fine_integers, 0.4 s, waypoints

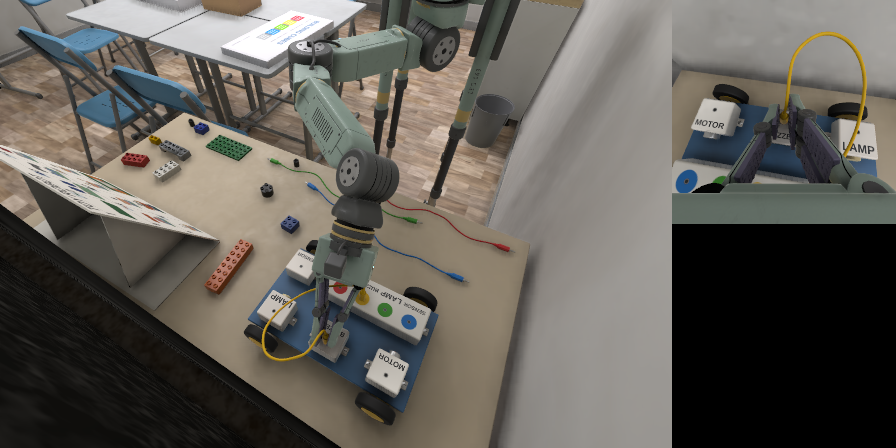R 981 50 875, 71 5 -70, 7 -100 0, 11. Camera 1122 130 1357, -56 -25 -79, -41 91 0
98052,5045,87529,-28675,-973,-12037,1074

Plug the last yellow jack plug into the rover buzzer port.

98024,5027,87624,-28740,-964,-11924,2393
